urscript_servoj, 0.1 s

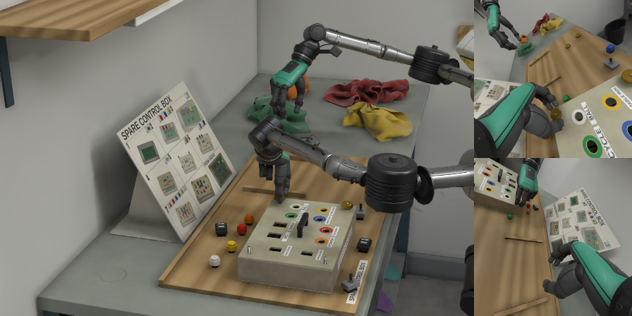R joints 107 39 -76 62 106 -76 -35, 662 -198 185, 0 -1 -100, 54 84 0, 37, tips 15 21 124, 23 72 125, 6 73 125, -10 40 66, -21 39 60. L joints 104 40 -88 73 120 -71 -55, 601 129 92, -1 0 -100, -11 99 0, 27, tips 19 -25 124, 24 -67 125, 6 -67 125, -10 -42 57, -21 -41 51. Torso joints 171. Base. Camera 161 1782 898, 29 -88 -38, -95 -31 -2
servoj([1.8737, 0.6870, -1.3251, 1.0781, 1.8443, -1.3288, -0.6038]) # right
rq_move(158) # right
set_thumb([0.015, 0.021, 0.124]) # right
set_index([0.023, 0.072, 0.125]) # right
set_middle([0.006, 0.073, 0.125]) # right
set_ring([-0.010, 0.040, 0.066]) # right
set_little([-0.021, 0.039, 0.060]) # right
servoj([1.8225, 0.7021, -1.5416, 1.2750, 2.1002, -1.2348, -0.9642]) # left
rq_move(183) # left
set_thumb([0.019, -0.025, 0.124]) # left
set_index([0.024, -0.067, 0.125]) # left
set_middle([0.006, -0.067, 0.125]) # left
set_ring([-0.010, -0.042, 0.057]) # left
set_little([-0.021, -0.041, 0.051]) # left
set_torso([0.171])
set_base([0.000, 0.000, 0.0000])

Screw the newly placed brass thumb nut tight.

rq_move(157) # right
set_index([0.023, 0.073, 0.125]) # right
set_little([-0.021, 0.039, 0.059]) # right
servoj([1.8223, 0.7015, -1.5424, 1.2745, 2.1003, -1.2355, -0.9642]) # left
rq_move(157) # left
set_thumb([0.016, -0.021, 0.124]) # left
set_index([0.024, -0.073, 0.125]) # left
set_middle([0.005, -0.072, 0.125]) # left
set_ring([-0.010, -0.039, 0.061]) # left
set_little([-0.022, -0.039, 0.056]) # left
set_base([0.000, 0.000, 0.0001])
